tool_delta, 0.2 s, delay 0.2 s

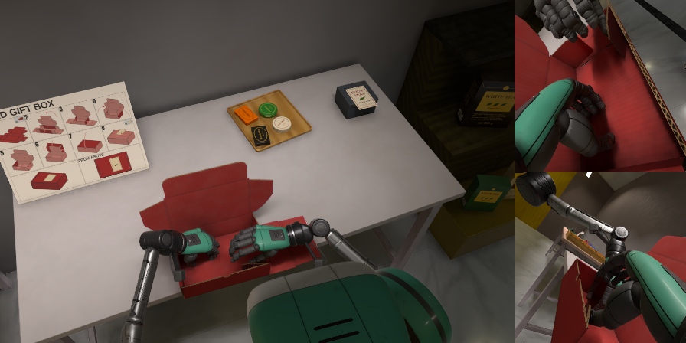R -23 1082 551, -68 72 -15, -70 -69 -16, 54, tips 13 13 125, 21 82 125, 4 82 125, -12 82 122, -27 84 109. L -144 1156 587, -2 100 6, -89 0 -47, 40, tips 15 -18 124, 21 -74 125, 4 -73 125, -12 -74 122, -27 -76 109. Base. Camera 1174, 1 78 62, 100 -1 0

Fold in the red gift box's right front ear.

R473481480496497505499t502501500i500501500m500500500r500500500l500500500 L502502518501501500485t500494500i500502500m500500500l500500500 B500500500
